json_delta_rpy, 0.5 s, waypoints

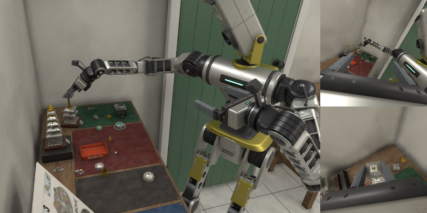R 392 -702 173, 48 -56 -68, -76 -65 1, 43. L 420 88 441, -25 -97 -7, -96 24 12, 110. Base. Camera 1032 393 750, -69 -56 -46, -65 76 6

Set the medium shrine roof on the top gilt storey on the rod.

{"right": {"position": {"x": -0.8, "y": 0.2, "z": -47.7}, "grip": 0.31}, "base": {"forward": -0.2, "left": 0.0, "turn_left": 0.0}}
